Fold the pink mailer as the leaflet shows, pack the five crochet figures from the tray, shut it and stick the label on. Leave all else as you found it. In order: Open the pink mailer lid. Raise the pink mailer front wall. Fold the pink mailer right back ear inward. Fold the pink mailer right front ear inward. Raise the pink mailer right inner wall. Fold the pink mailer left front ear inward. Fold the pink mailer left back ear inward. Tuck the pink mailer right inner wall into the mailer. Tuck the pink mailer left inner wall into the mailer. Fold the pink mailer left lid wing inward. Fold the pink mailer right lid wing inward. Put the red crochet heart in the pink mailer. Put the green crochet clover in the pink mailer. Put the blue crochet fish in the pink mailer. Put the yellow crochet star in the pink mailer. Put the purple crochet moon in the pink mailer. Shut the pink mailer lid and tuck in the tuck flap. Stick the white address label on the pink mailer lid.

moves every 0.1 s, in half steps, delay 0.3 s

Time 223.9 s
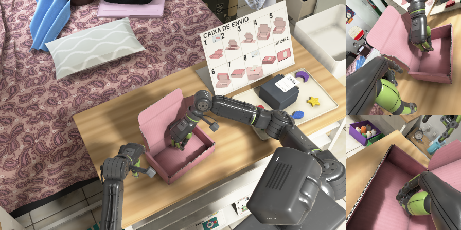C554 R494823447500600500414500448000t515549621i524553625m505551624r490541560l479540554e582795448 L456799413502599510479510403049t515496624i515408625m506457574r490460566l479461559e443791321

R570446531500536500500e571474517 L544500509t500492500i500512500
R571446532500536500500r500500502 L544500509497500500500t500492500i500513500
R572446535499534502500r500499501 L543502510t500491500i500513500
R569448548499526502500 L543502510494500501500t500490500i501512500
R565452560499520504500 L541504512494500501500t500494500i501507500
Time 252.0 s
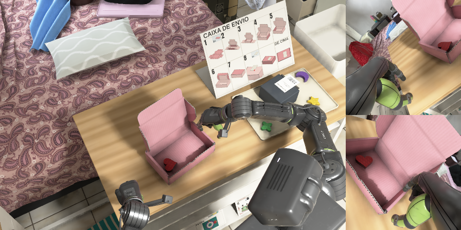C554 R522809452500600500411500546038t515510625i514583625m506543574r490540566l479539559e612792452 L453804383495599513535514407018t515476624i515430626m507457574r490460566l479460559e445787285

R607508535500488500500
R608508537499488502500
R608508537499488502500
R608508537500488500500
R606506536501488498500
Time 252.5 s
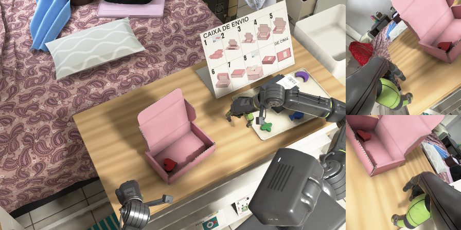C554 R548810462500600501407500538038t515510625i514583625m506543574r490540566l479539559e645781443 L453804383495599513535514407018t515476624i515430626m507457574r490460566l479460559e445787285

R582504528500492500500
R540500513500496500500
hold
hold
hold
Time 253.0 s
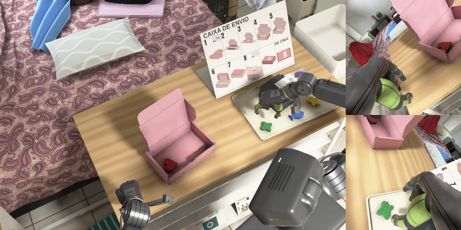C554 R577812473500600500404500527038t515510625i514583625m506543574r490540566l479539559e663758428 L454804383494599513535514407018t515476624i515430626m507457574r490460566l479460559e445786285

hold
hold
R498500496
hold
hold
R498498499
